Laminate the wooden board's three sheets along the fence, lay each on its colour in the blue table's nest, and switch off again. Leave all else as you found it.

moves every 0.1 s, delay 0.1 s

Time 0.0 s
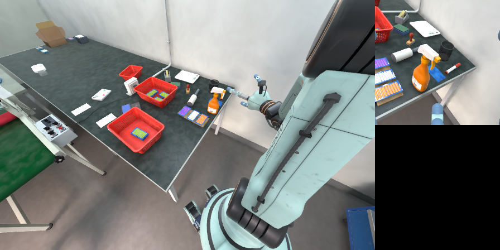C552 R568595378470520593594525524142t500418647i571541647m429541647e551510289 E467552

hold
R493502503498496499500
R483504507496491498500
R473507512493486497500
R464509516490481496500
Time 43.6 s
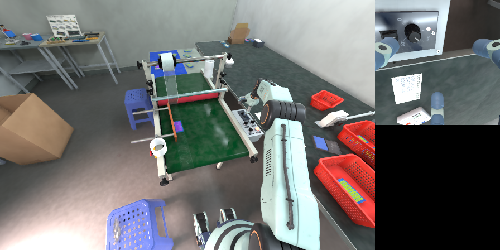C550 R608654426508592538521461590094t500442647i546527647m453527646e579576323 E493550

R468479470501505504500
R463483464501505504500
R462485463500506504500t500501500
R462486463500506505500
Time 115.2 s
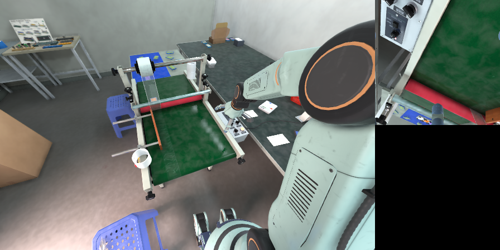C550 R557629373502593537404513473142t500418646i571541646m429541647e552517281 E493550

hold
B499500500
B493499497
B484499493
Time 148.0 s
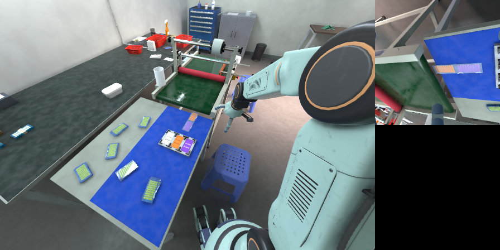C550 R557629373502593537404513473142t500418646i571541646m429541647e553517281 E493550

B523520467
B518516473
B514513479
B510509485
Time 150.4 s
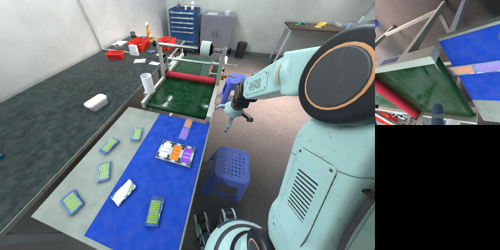C550 R557629373502593537404513473142t500418646i571541646m429541647e552517281 E493550

hold
hold
hold
hold
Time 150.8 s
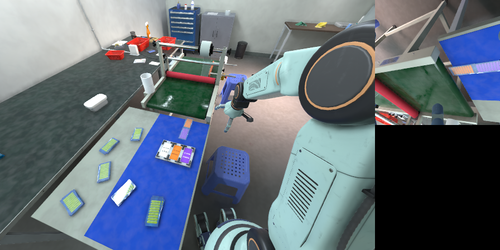C550 R557629373502593537404513473142t500418646i571541646m429541647e552517281 E493550

hold
hold
hold
hold
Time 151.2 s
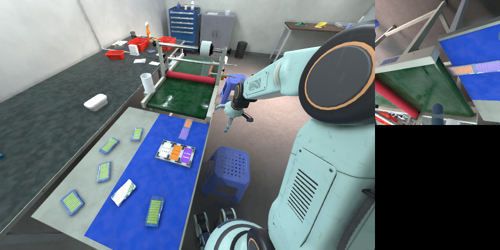C550 R557629373502593537404513473142t500418646i571541646m429541647e552517281 E493550

hold
hold
hold
hold
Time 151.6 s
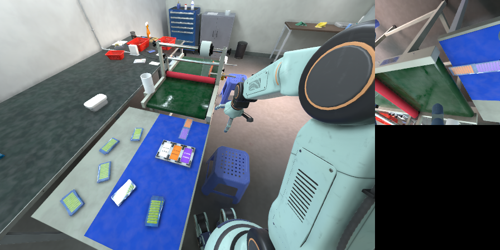C550 R557629373502593537404513473142t500418646i571541646m429541647e552517281 E493550

hold
hold
hold
hold
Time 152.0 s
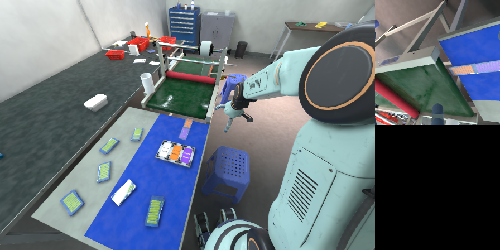C550 R557629373502593537404513473142t500418646i571541646m429541647e552517281 E493550

hold
hold
hold
hold
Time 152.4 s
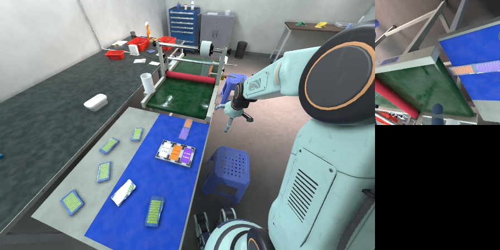C550 R557629373502593537404513473142t500418646i571541646m429541647e552517281 E493550

hold
hold
hold
hold
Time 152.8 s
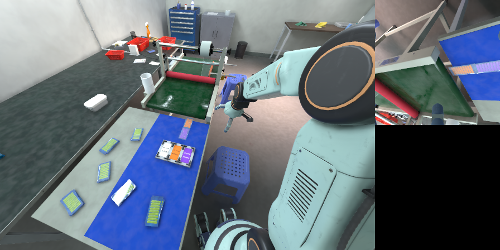C550 R557629373502593537404513473142t500418646i571541646m429541647e552517281 E493550

hold
hold
hold
hold
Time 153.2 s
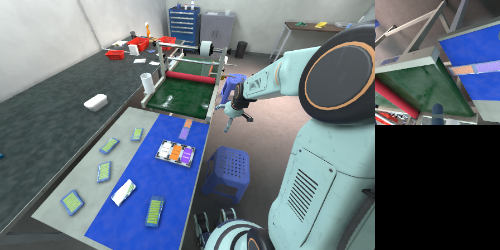C550 R557629373502593537404513473142t500418646i571541646m429541647e552517281 E493550

hold
hold
hold
hold
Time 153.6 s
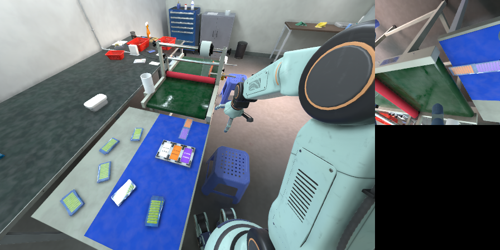C550 R557629373502593537404513473142t500418646i571541646m429541647e552517281 E493550

hold
hold
hold
hold
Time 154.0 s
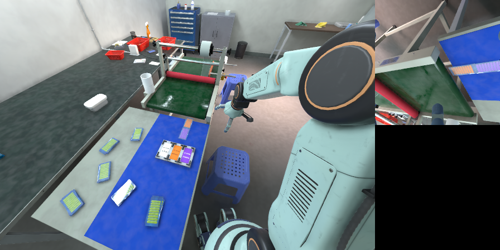C550 R557629373502593537404513473142t500418646i571541646m429541647e552517281 E493550

hold
hold
hold
hold
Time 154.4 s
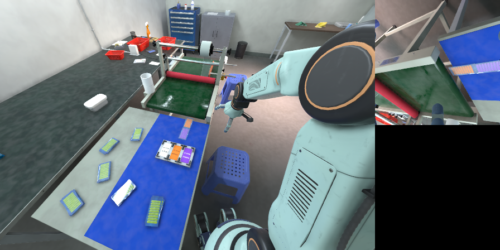C550 R557629373502593537404513473142t500418646i571541646m429541647e552517281 E493550

hold
hold
hold
hold
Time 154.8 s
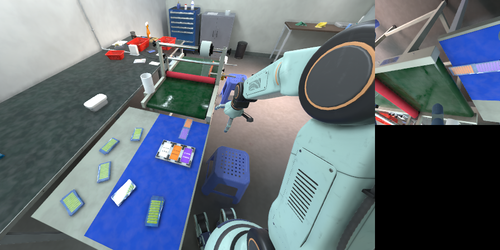C550 R557629373502593537404513473142t500418646i571541646m429541647e552517281 E493550

hold
hold
hold
hold
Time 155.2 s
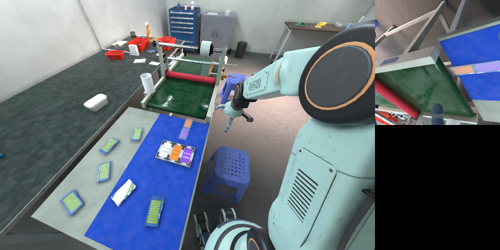C550 R557629373502593537404513473142t500418646i571541646m429541647e552517281 E493550

hold
hold
hold
hold
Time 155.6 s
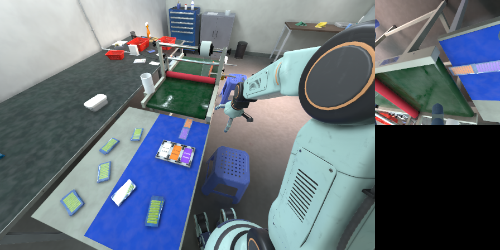C550 R557629373502593537404513473142t500418646i571541646m429541647e552517281 E493550

hold
hold
hold
hold
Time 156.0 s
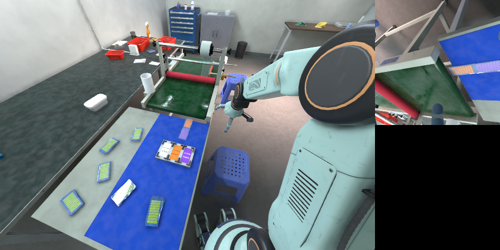C550 R557629373502593537404513473142t500418646i571541646m429541647e552517281 E493550

hold
hold
hold
Rt500498499m499500500
